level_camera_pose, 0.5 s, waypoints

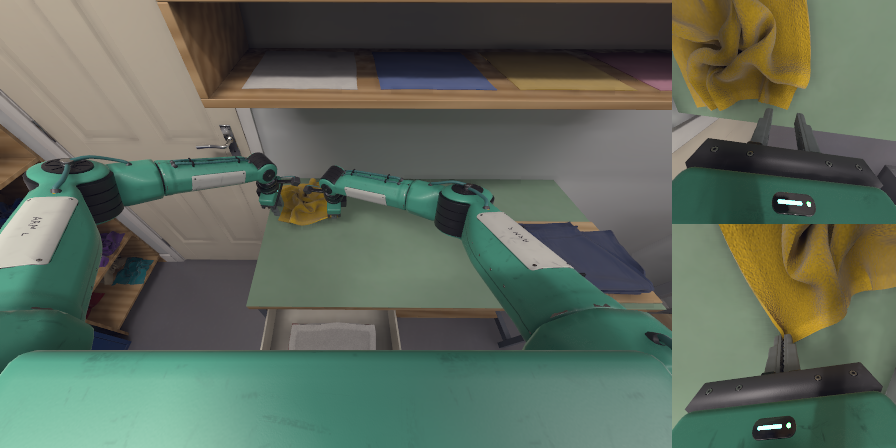R -7 677 570, 0 99 16, -1 -16 99, 2. L -217 630 562, 2 99 12, -11 12 -99, 33. Base. Head 0 52. Camera 1526, 0 79 61, 100 0 0
R498669393500599516499484599002 L446658390502599512489512401033 B500500500 E500500

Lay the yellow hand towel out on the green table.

R504669392500599515500485599000
